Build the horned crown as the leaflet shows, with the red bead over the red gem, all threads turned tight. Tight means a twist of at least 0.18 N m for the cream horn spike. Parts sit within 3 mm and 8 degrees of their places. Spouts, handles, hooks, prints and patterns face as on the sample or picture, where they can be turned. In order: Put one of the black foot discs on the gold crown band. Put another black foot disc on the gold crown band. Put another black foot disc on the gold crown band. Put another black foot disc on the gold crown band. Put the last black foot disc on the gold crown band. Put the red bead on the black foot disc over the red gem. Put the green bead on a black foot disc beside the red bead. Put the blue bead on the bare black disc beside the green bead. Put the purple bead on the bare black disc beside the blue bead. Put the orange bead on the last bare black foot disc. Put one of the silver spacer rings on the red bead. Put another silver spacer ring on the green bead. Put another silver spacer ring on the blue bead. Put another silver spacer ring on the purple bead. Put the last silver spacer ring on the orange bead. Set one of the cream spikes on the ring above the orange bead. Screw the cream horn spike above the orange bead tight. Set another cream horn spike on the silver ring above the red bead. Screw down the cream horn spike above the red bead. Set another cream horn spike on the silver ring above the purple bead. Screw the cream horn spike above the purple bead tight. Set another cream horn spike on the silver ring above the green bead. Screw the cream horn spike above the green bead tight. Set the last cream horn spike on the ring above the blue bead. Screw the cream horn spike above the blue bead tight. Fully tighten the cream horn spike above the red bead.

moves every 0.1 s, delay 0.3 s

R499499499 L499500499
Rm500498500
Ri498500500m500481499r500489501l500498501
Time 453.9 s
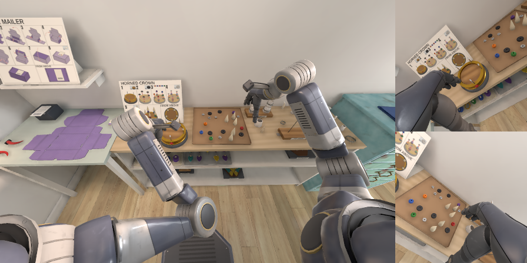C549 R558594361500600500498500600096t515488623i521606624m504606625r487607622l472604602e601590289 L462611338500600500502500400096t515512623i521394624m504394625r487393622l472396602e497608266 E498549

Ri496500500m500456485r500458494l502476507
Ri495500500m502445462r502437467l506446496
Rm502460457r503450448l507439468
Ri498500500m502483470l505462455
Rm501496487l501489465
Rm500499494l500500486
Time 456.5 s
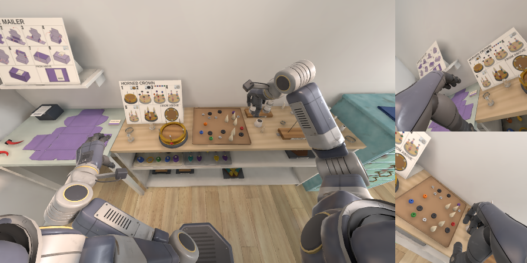C549 R558594361500600500498500600026t516519607i516575608m506544574r490540566l479540559e601590290 L414610322483583554525557422096t515512623i521394624m504394625r487393622l472396602e484624245 E498549

hold
R499499498 L499500498
R498498497
hold
R499499499
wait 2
B503501502
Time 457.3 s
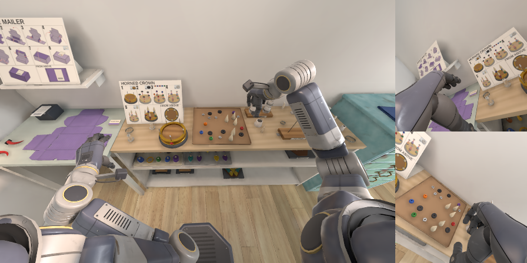C549 R558594361500600500498500600026t516519607i516575608m506544574r490540566l479540559e601590290 L414610322483583554525556421096t515512623i521394624m504394625r487393622l472396602e484624245 E498549

B511505508
B522510516
B532515524
B541518531
B547521535
B551524538
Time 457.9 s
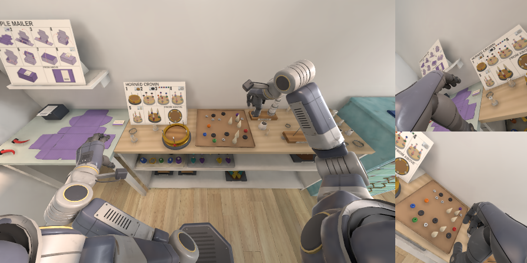C549 R557594362499600500498500600026t516519607i516575608m506544574r490540566l479540559e601590289 L413609323482582554525557422096t515512623i521394624m504394625r487393622l472396602e483624246 E498549

B552525539
B551524539
B547522536
B542519532
B535516526
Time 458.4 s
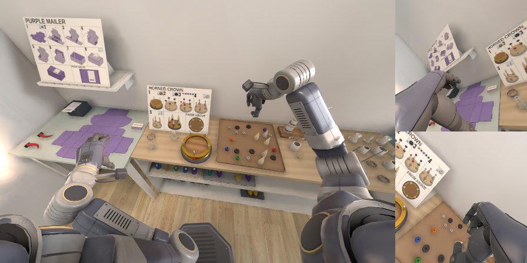C549 R558594361500600499498501600026t516519607i516575608m506544574r490540566l479540559e603590285 L413610322482583553525556421096t515512623i521394624m504394625r487393622l472396602e485624242 E498549

B526512519
B515507512
hold
hold
hold
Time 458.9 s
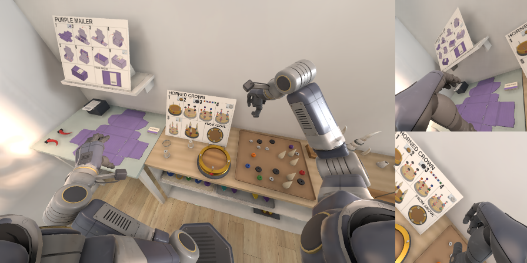C549 R558594360500600499498501600026t516519607i516575608m506544574r490540566l479540559e603590287 L414610321483583553526556421096t515512623i521394624m504394625r487393622l472396602e485624243 E498549

hold
hold
hold
L498500499
hold
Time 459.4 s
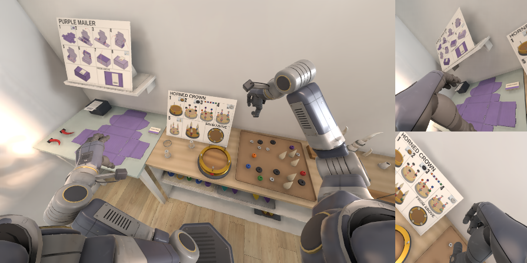C549 R558594361500600500498500600026t516519607i516575608m506544574r490540566l479540559e601590290 L413610322482583554525556421096t515512623i521394624m504394625r487393622l472396602e483624246 E498549

hold
hold
R499501499 L499501499
R499506500e500506501 L499507500e499507500
R499513499e500514501 L499515499e499515500
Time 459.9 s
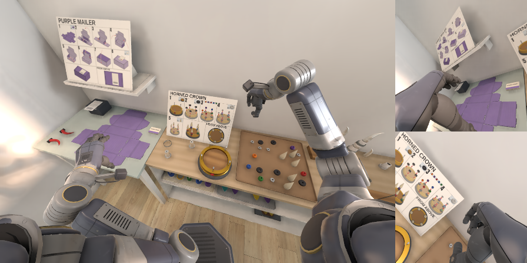C549 R558594361500600500498500600026t516519607i516575608m506544574r490540566l479540559e601590290 L413610322482583554525556421096t515512623i521394624m504394625r487393622l472396602e484624245 E498549

R499520499e499521500 L500521499e502519500
R499525499e499524499 L500525499e505517499
R499523499e500523499 L499523498e503518499
R500520498e500520500 L499520498e501519500
R499518498e500519501 L499519499e499520500
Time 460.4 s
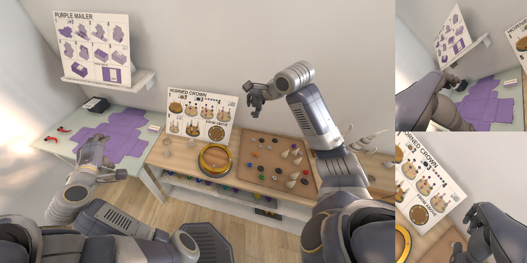C549 R558595361500600500498500600026t516519607i516575608m506544574r490540566l479540559e601590290 L414611322483583554525556421096t515512623i521394624m504394625r487393622l472396602e484623245 E498549

R499515499e500517502 L499516499e496522501
R499508499e500511504 L499509499e493521501
Le495511501
hold
hold
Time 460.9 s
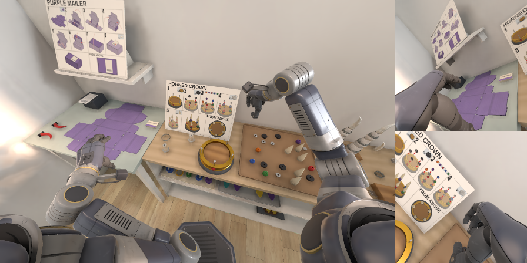C549 R558595361500600500498500600026t516519607i516575608m506544574r490540566l479540559e601590289 L413611322483583554525556421096t515512623i521394624m504394625r487393622l472396602e485623245 E498549

hold
L500501499
E490501
E464503
E432505
